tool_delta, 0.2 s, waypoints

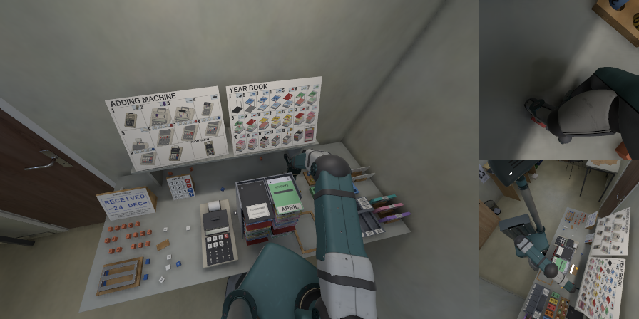R 261 901 484, -60 80 -2, 80 60 2, 0, tips 54 49 115, 20 47 121, 5 37 105. Base. Camera 910, 0 81 59, 100 0 0

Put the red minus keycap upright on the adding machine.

R495496490500500500500t499500500i500499500m500500500 B500500500
